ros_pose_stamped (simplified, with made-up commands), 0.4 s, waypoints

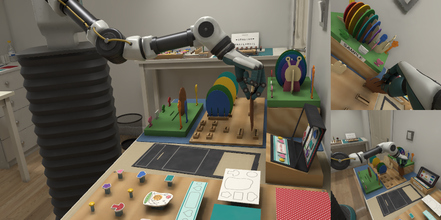R 569 -584 125, 3 -13 -99, 90 -42 8, 0, tips 15 41 124, 23 54 125, 6 53 125, -10 41 57, -21 41 52. Base. Camera 231 -1397 383, 10 94 -31, 99 -14 -9
pose: {position: {x: 0.5694, y: -0.5839, z: 0.1253}, orientation: {x: 0.844, y: 0.533, z: -0.022, w: 0.062}}
gripper: {position: 0.0000}
thumb: {thumb_x: 0.0151, thumb_y: 0.0414, thumb_z: 0.1241}
index: {index_x: 0.0230, index_y: 0.0538, index_z: 0.1251}
middle: {middle_x: 0.0058, middle_y: 0.0531, middle_z: 0.1251}
ring: {ring_x: -0.0096, ring_y: 0.0412, ring_z: 0.0574}
little: {little_x: -0.0215, little_y: 0.0414, little_z: 0.0518}
base: {forward: 0.0000, left: 0.0000, turn_left: 0.000}

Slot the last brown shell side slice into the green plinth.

pose: {position: {x: 0.5149, y: -0.5154, z: 0.1642}, orientation: {x: 0.843, y: 0.533, z: -0.028, w: 0.066}}
thumb: {thumb_x: 0.0181, thumb_y: 0.0627, thumb_z: 0.1152}
index: {index_x: 0.0210, index_y: 0.0435, index_z: 0.1210}
middle: {middle_x: 0.0052, middle_y: 0.0423, middle_z: 0.1193}
ring: {ring_x: -0.0107, ring_y: 0.0421, ring_z: 0.0565}
little: {little_x: -0.0211, little_y: 0.0415, little_z: 0.0515}
base: {forward: -0.0002, left: -0.0001, turn_left: 0.000}
